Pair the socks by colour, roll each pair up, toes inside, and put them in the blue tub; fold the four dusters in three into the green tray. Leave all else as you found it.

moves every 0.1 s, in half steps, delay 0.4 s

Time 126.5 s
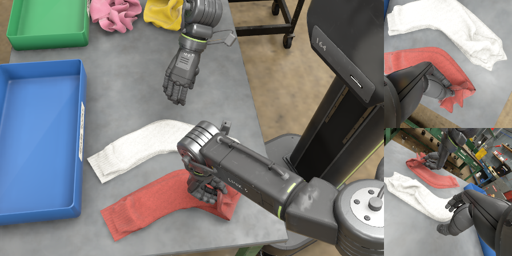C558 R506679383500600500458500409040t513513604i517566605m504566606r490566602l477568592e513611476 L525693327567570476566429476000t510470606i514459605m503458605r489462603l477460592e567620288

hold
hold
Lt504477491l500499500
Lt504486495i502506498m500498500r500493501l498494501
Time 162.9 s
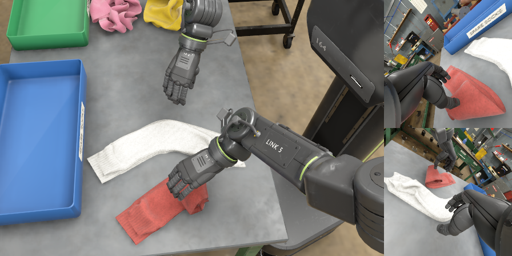C558 R506679383500600500458500409040t513513604i517566605m504566606r490566602l477568592e513611475 L509686328484598493591517538048t512491605i518430606m504431606r489431603l477429592e570604286

L499554502495504515500e430474586
L495536497e447472570
Le472486542
hold
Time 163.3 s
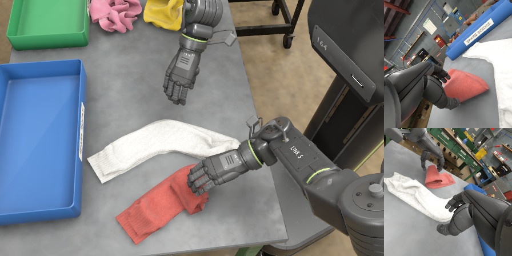C558 R506679383500600500458500409040t513513604i517566605m504566606r490566602l477568592e513611475 L517691331463592488588539528048t512491605i518430606m504431606r489431603l477428592e570613285

hold
hold
hold
L501502498t500495500i500504500m500505500r500505500l500505500
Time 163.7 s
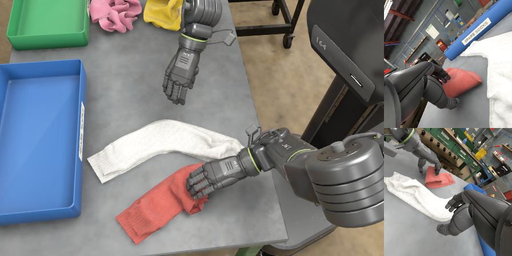C558 R506679383500600500458500409040t513513604i517566605m504566606r490566602l477568592e513611475 L516697331458590487586544526048t512491605i518430606m504431606r489431603l477428592e561610296

L501504498
Lt500495500i500504500m500505500r500505500l500505500
Lt500496500i500506500m500506500r500506500l500505500
Lt500496500i500506500m500506500r500506500l500506500
L503500499499500502500t500496500i500507500m500506500r500506500l500505500
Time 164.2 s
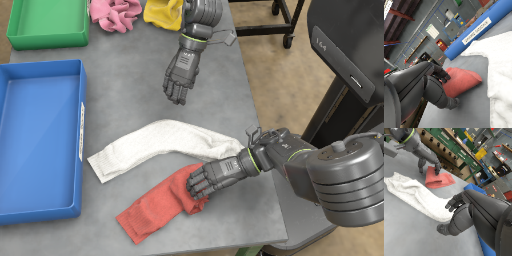C558 R506679383500600500458500409040t513513604i517566605m504566606r490566602l477568592e513611475 L516697331458590487586543527047t513490605i518431606m504432606r489432603l477429592e561610296

Lt500496500i500507500m500506500r500506500l500505500
Lt500495500i500507500m500506500r500506500l500505500
Lt500495500i500507500m500506500r500506499l500505500
Lt500495500i500507500m500506500r500506499l500505500
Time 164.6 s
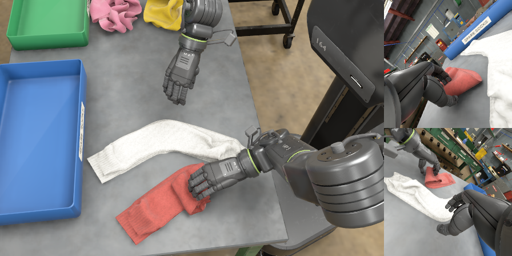C558 R506679383500600500458500409040t513513604i517566605m504566606r490566602l477568592e513611475 L516698331458590487586543527032t513484605i518439606m504440606r489440603l477438592e561610296

Lt500495499i500507499m500506499r500506500l501505500
Lt500494500i500508499m500507499r500505500l501505500
Li500507499m500506499r500505500l500505500
Lt500495500i500507500m500506500r500506500l500505500
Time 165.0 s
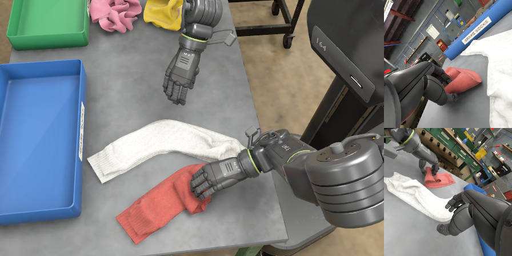C558 R506679383500600500458500409040t513513604i517566605m504566606r490566602l477568592e513611475 L516698331458590487586544526021t513480605i518446606m504446606r489446602l476443592e561611296

Lt500492500i500507499m500506500r500506500l500505500
Lt500496499i499508498m500507499r500506500l500505500
Li499507498m500508499r501506499l500505500
Lt500489497m500504498l500506500
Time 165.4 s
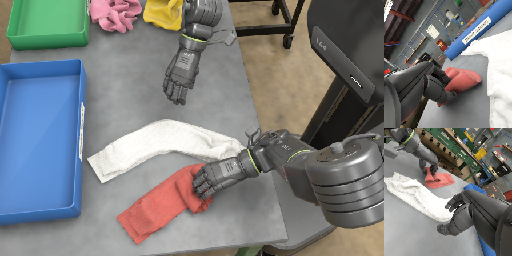C558 R506679383500600500458500409040t513513604i517566605m504566606r490566602l477568592e513611475 L516698331458590487586544526012t513476605i518452606m504452606r489453602l477449592e561611296

Lt500483496i499507497m500503497
Lt501479495i499509497m500504497
Lt501479494i499510496
hold
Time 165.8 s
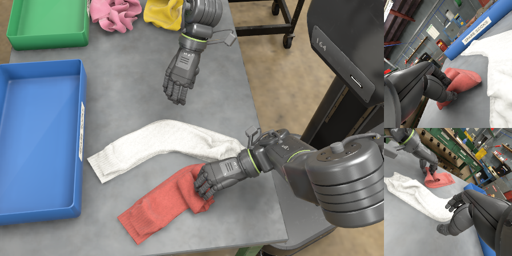C558 R506679383500600500458500409040t513513604i517566605m504566606r490566602l477568592e513611475 L516698331458590487586544526010t513478606i518455606m503456607r489459603l477456592e561610296

hold
hold
L504486497503498490500e514486480
L504474496505496480500e527478469
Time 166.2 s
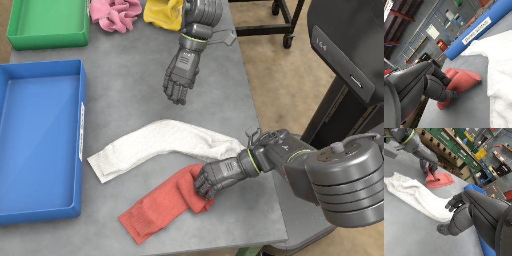C558 R506679383500600500458500409040t513513604i517566605m504566606r490566602l477568592e513611475 L516698331458590487586544526007t513475606i518454606m503456606r489460603l477460592e561610296

L505464494510492471500
L505464494512490468500
L504466493515488465500e529454479
L502472492516486463500e530468475
L501478489517484462500e531488469
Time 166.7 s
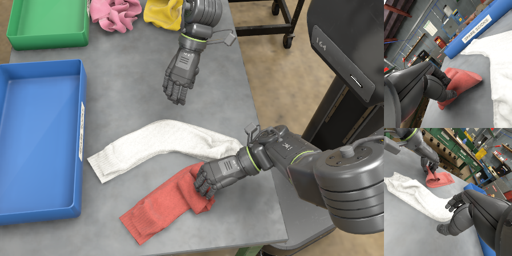C558 R506679383500600500458500409040t513513604i517566605m504566606r490566602l477568592e513611475 L517696330464593488588538528007t513475606i518454606m503456606r489460603l477460592e563609294

L501482485518484460500e533502465
L499484484520482461500e526508470
L499486484520482461500e519504480
L497488487520482465500e508500493
